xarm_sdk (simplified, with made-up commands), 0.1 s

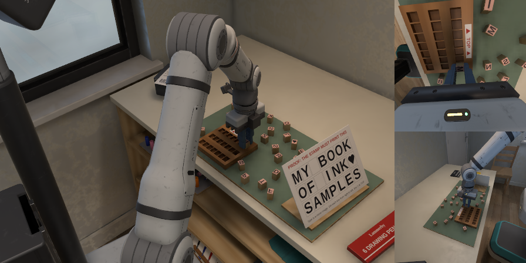R 491 323 48, 0 0 -100, 99 15 0, 18. Camera -80 -481 876, 36 70 -62, 86 -51 -8
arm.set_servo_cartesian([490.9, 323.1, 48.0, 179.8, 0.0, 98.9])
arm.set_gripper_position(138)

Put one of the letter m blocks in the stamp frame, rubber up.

arm.set_servo_cartesian([491.0, 323.0, 43.5, 179.8, -0.1, 98.9])
arm.set_gripper_position(0)
